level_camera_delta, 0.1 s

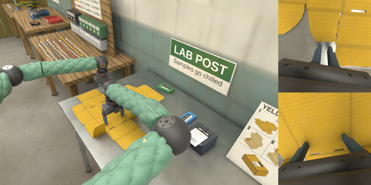R -151 772 812, 0 100 0, 77 0 63, 99. L -245 768 1103, 0 100 0, -87 0 -48, 18. Base. Camera 787, -1 59 81, 100 1 0

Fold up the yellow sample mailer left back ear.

R499513499500500500501 L501502500500500500500 B500500500
